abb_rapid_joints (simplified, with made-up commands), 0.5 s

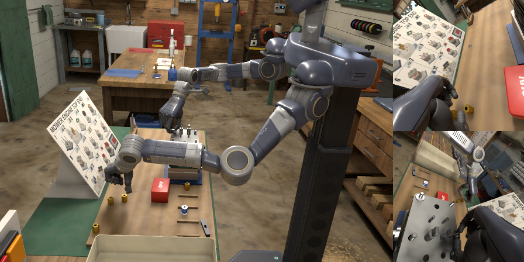R joints 41 74 -84 98 78 -58 -5, 491 -46 172, 3 4 -100, 50 86 5, 5, tips 18 32 107, 18 60 109, 6 45 66, -10 42 58, -21 41 53. L joints 30 62 -61 46 80 -65 -54, 645 193 64, 0 0 -100, -55 83 0, 15, tips 18 -26 107, 17 -68 108, 6 -44 74, -10 -40 66, -22 -39 59. Torso joints 642. Base. Camera 456 1158 722, -4 -91 -41, -100 2 6
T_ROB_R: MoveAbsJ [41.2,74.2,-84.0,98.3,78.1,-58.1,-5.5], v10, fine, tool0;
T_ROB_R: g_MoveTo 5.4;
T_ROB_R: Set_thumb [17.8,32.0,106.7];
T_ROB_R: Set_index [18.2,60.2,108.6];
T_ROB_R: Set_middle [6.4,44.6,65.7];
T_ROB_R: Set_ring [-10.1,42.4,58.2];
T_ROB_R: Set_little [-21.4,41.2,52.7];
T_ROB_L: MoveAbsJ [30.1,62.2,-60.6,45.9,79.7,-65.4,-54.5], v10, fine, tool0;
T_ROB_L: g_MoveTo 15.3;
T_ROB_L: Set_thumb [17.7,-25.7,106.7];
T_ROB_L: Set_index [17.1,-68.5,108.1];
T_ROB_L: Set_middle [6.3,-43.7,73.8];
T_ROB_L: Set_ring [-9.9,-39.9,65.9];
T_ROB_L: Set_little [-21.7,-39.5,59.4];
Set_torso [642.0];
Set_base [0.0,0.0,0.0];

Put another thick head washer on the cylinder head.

T_ROB_R: MoveAbsJ [41.2,74.3,-83.8,98.3,78.2,-58.3,-5.5], v10, fine, tool0;
T_ROB_R: g_MoveTo 14.3;
T_ROB_R: Set_thumb [17.4,25.4,106.7];
T_ROB_R: Set_index [17.1,68.4,108.7];
T_ROB_R: Set_middle [6.4,44.6,67.7];
T_ROB_R: Set_ring [-10.0,41.4,60.2];
T_ROB_R: Set_little [-21.4,40.2,53.7];
T_ROB_L: Set_thumb [17.7,-25.5,106.7];
T_ROB_L: Set_middle [6.3,-43.7,73.9];
T_ROB_L: Set_ring [-10.0,-40.4,66.1];
T_ROB_L: Set_little [-21.5,-39.5,59.5];
